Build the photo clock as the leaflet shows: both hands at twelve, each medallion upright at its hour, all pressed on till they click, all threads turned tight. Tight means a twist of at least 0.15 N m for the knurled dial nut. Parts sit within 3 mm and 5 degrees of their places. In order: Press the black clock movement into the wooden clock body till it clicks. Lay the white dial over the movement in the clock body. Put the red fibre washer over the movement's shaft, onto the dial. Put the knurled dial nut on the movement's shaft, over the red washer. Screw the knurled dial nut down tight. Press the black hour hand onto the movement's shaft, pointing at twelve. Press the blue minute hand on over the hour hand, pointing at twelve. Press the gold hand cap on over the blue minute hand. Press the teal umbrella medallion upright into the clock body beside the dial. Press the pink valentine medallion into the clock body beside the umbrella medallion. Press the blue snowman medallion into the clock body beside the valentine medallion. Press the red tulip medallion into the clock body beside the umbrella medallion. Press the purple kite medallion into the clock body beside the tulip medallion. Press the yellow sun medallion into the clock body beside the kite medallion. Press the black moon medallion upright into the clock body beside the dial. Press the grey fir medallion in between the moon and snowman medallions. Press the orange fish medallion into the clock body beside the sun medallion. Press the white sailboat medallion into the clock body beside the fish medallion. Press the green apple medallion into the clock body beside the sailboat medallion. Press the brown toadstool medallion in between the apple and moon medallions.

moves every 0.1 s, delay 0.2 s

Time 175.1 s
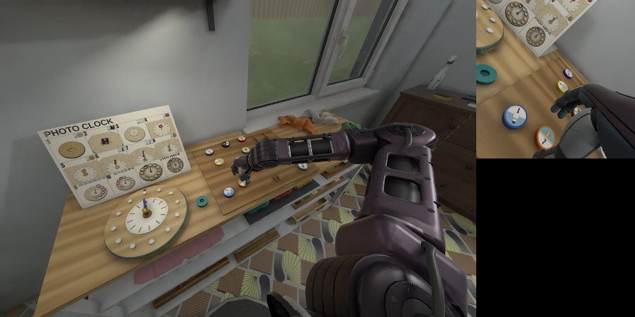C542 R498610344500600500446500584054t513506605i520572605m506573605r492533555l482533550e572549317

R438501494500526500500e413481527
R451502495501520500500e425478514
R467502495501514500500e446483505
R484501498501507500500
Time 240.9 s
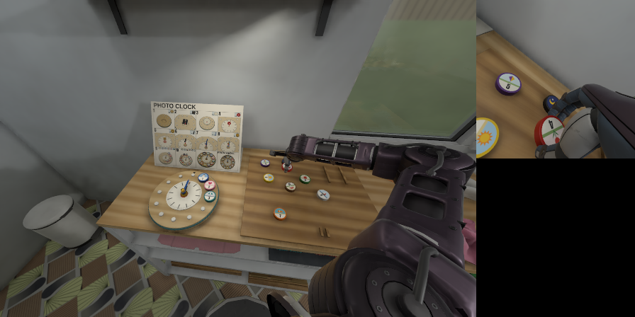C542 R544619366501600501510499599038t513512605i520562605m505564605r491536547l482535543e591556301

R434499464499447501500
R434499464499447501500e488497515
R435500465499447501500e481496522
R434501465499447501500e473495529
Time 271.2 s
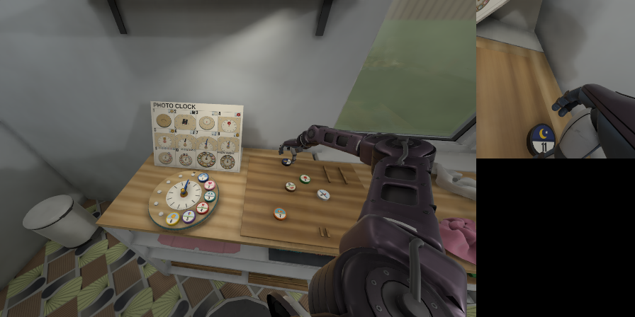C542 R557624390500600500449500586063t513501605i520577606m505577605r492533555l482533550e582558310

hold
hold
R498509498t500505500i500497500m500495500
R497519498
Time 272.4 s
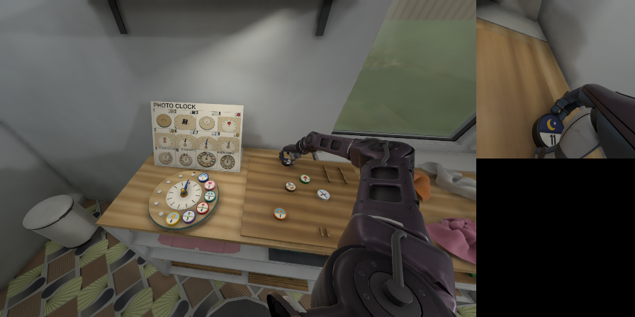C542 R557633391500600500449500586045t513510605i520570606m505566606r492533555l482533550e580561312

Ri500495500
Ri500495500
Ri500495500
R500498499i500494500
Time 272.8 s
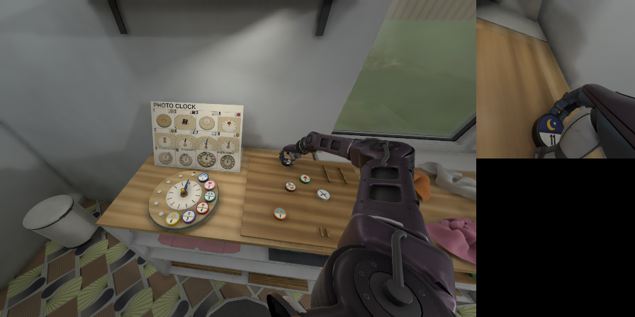C542 R557633391500600500449500586044t513509605i520566606m505566605r492533555l482533550e580561312

R500491499t500509499i500496499m500497500e501494500
R499482499t501518498i499494498m500494499r500500498l500500498e504490497
R498468499t502525496i499491498m500491498e508486494
R499460498t502521496i499490498r500500497l501500498e510487493
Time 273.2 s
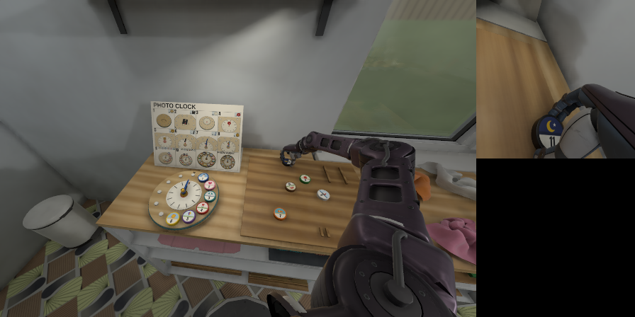C542 R558631391500600500449500586041t513510604i520563606m505565605r492533555l482533550e580559311

R500459499t501522496i499487498m500489498l501501498e510487493
R500467499t501521496r500500498
R499481499m500489497r500500498l500500498
R499492499t501515497i499491498m500493498r500500498l500500498
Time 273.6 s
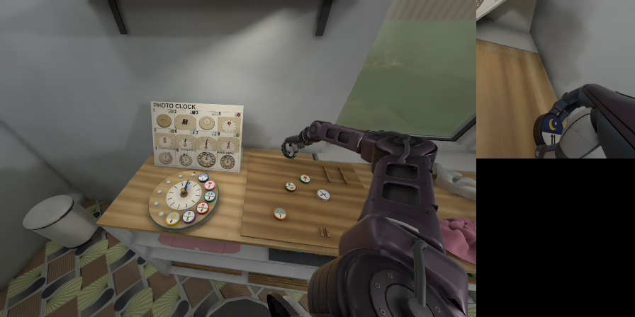C542 R558617391500600500449500586039t513512605i520563605m505564605r492533552l482534547e584554309

R499498499r500500498
Rr500500498l500500498
Rr500501498
B503503500
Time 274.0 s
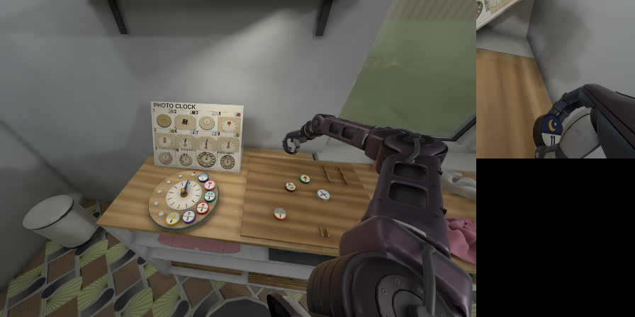C542 R558614391500600500449500586039t513511604i520562605m505564605r492533550l482534545e584554308

B510512500
B520525500
Rr500501499l500501499 B528536500
B533543500
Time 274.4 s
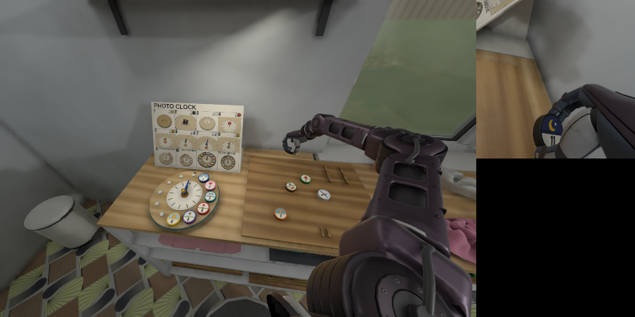C542 R557614391500600500449500586039t513511604i520562605m505564605r492534548l482534544e580554309

B535544500
B531540500
Rt502516498r499501499 B524530499
B514518499
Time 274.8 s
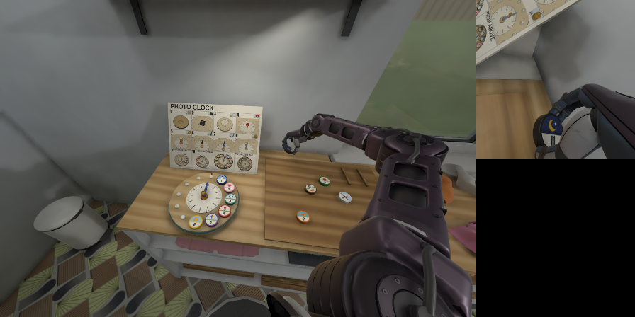C542 R558614391500600500449500586039t513511604i520562605m505564605r492535547l482535543e582554309

hold
hold
hold
hold
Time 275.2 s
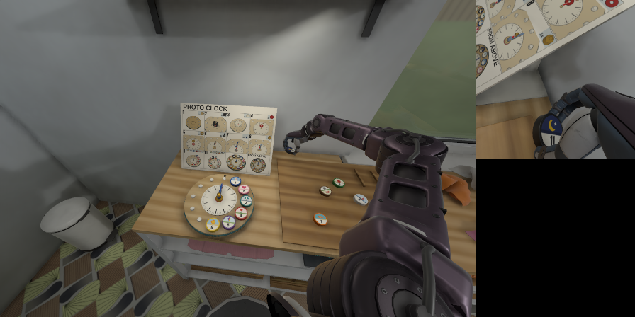C542 R558614391500600500449500586039t514511604i520562605m505564605r491536547l482535543e585554308

hold
hold
hold
hold
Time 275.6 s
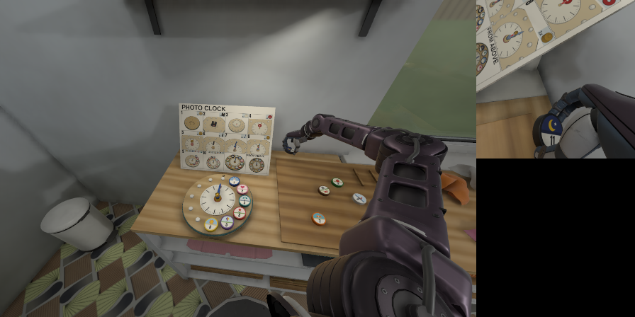C542 R558614391500600500449500586039t514511604i520562605m505564605r491536547l482535543e584554308

R495499486500501499500
R490499471500502498500
R484498452501504498500t501518497i498492499m500493498
R479498441501505497500t501520497i498491499m500492498
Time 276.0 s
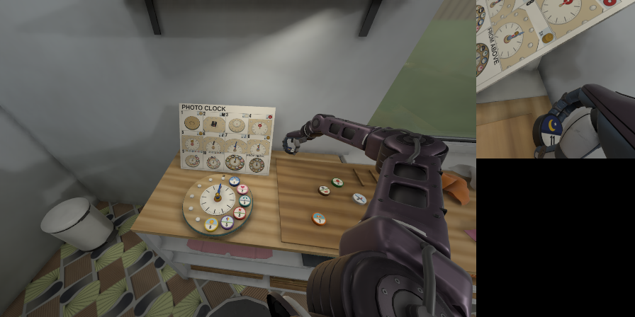C542 R557614388501600500449501586039t514511604i520562605m505564605r491536547l482535543e588554305

R473498434501507497500t501522496i498489498m500491497
R468499434501509496500t501523495m500490497
R461500437501512496500
R455501442500514495500
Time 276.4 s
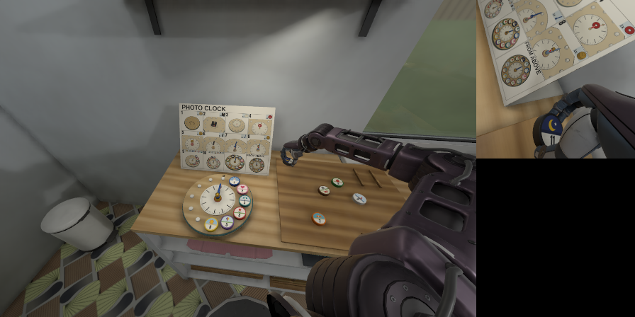C542 R548614366505600502456501590039t514512604i520563606m505564605r491536547l482535543e598557291

R446503451500518495500
R440504461499521495500e458486558
R444505476499519496500
R454504489499516496500e440472557
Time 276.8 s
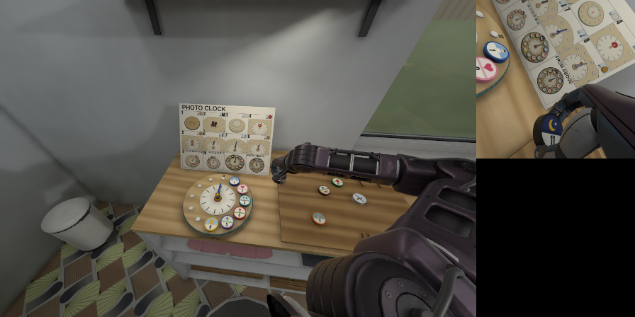C542 R531614344511599501476501597038t514512604i520563606m505564605r491536547l482535543e591555301

R464503497499514497500e434453545
R467499500500515496500e429447537
R457499505499519496500e415457531
R443501513499524496500e402473525
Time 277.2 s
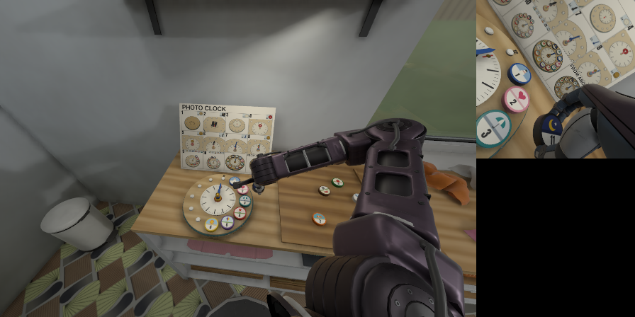C542 R514615340515599497497503600038t514512604i520563606m505564605r491536547l482535543e566540320

R433504523498527496500e394481515
R432507529498528496500e396491503
R437508532498526497500e406504494
R441509534499524498500e420520490
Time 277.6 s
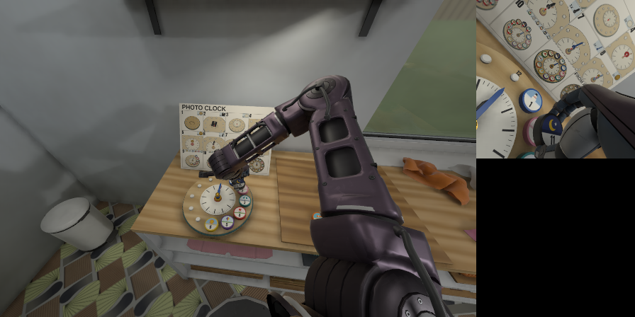C542 R493617346519598489530504595038t514512604i520563606m505564605r491536547l482535543e527532326

R454509528499519499500
R467507520499514499500
R483504511500508500500e477519495
R493501504e489505496
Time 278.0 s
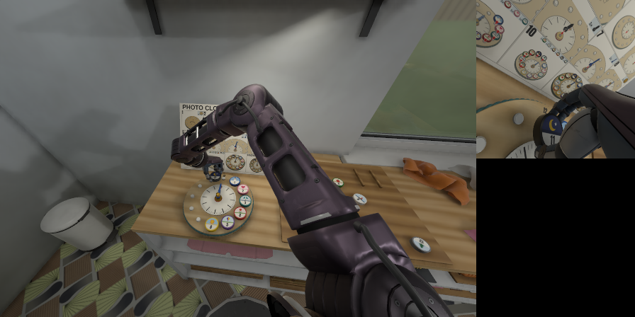C542 R472621358518596481557505582038t514512604i520563606m505564605r491536547l482535543e502542323

Rt500522496e497500499
hold
hold
R501510500499498497500
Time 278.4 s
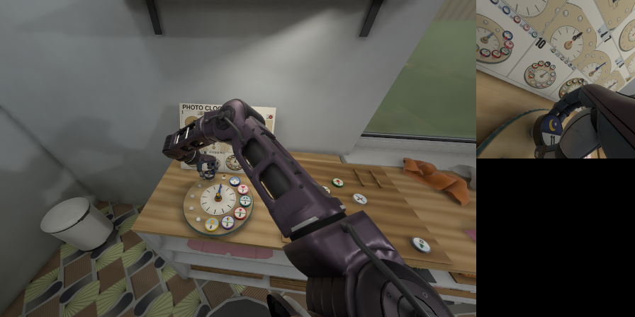C542 R469621360517597480561505579039t513512604i520563606m505564605r491536547l482535543e499543322

R502519500498497495500
R502521499
R501515499500499498500
R500507499
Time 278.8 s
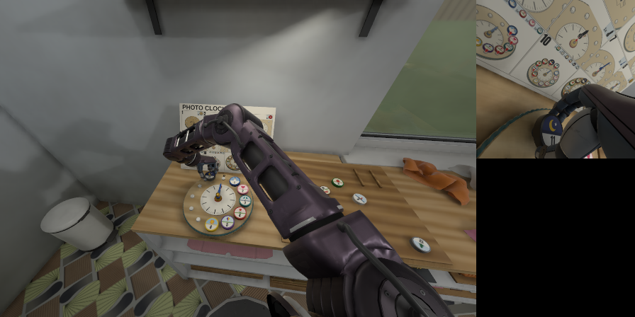C542 R470626360522595479559504580039t513512605i520562605m505564605r491536547l482535543e498548322

hold
hold
R500499499
R500494498
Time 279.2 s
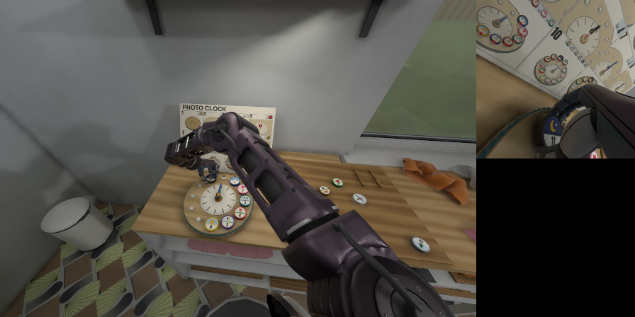C542 R470628361523595480559503581039t512511605i519562605m505563605r491536547l482535543e497550322

R500490499
R500489499t502516497i500493499m500493498
R500492498
hold
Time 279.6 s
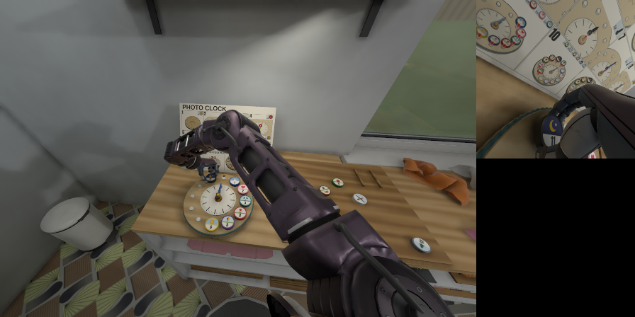C542 R470626360523595479559504581039t512511605i519562605m505564605r491536547l482535543e498547322

hold
hold
R499504499500502500500
R498509499500503499500
R498511499
